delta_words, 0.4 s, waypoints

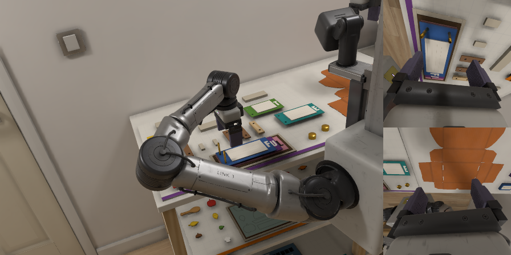R 544 412 1196, 0 100 0, 87 0 48, 94. L 22 592 874, 0 100 0, -29 0 96, 94. Base. Camera 684, -9 53 84, 99 16 0

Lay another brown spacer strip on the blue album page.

R right 0 L right 1 down 34 away 91 B500500500
